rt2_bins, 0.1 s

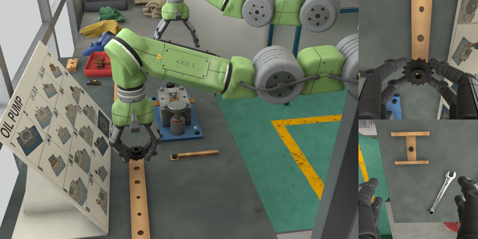R 446 -432 109, 0 0 -100, 100 1 0, 126, tips 19 -74 147, 18 74 147, -18 74 147, -18 -74 147. L 605 116 60, 1 0 -100, 100 1 1, 33, tips 19 25 147, 18 -25 147, -18 -25 146, -18 25 146. Base. Camera 584 834 606, -10 -84 -54, -99 12 -2

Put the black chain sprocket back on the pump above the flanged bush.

0 128 128 128 128 128 128 1 128 128 128 128 128 128 128 128 128 128 128 128 123 119 137 128 128 128 218 128 126 127 128 130 127 128 130 127 128 126 127 128 128 128
